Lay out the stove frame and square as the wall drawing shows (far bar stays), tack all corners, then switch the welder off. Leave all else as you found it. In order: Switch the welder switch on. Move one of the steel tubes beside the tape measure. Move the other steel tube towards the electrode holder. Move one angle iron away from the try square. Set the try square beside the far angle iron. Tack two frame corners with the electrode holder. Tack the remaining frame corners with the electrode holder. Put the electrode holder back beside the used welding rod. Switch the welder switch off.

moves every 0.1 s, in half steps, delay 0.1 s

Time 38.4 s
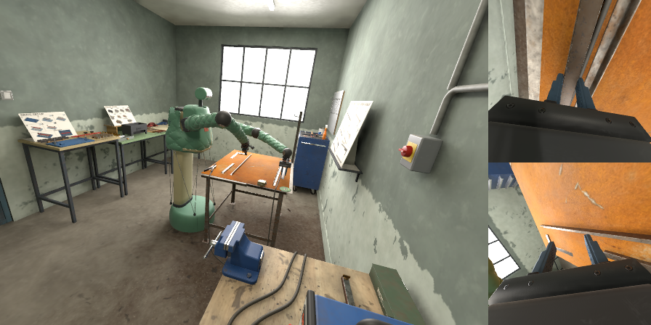C518 R518641760521571568479571433055e458542623 L605670696499600498403499525025e539594804

L436484560491468518500e512518581
L436486560490468520500e507522585
L435486557491468518500e503524580
L434486558491468518500e500526584
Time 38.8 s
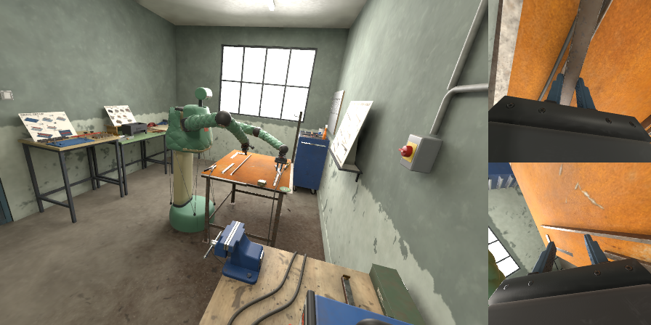C518 R518642760521571568479571433055e458542623 L593667707488599491401489503025e542595826

L437486558491468518500e495526584
L438488556491468518500e492526581
L438486556490468517500e489528582
L437486558490468517500e484526588
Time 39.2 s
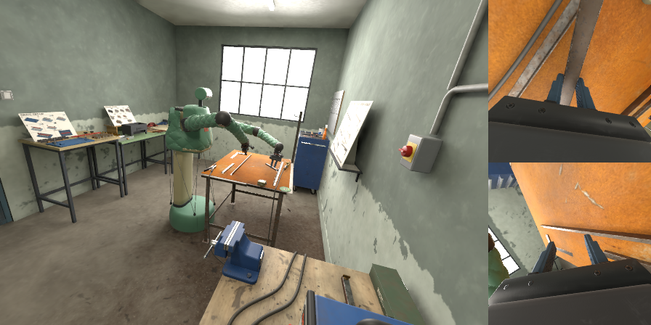C518 R518642760521571568479571433055e458543622 L580665719480596480405476481025e542598847

L437486558491468518500e481524586
L437484558490468520500e479524582
L438486556490468520500e476526579
L438488556491468518500e471522586
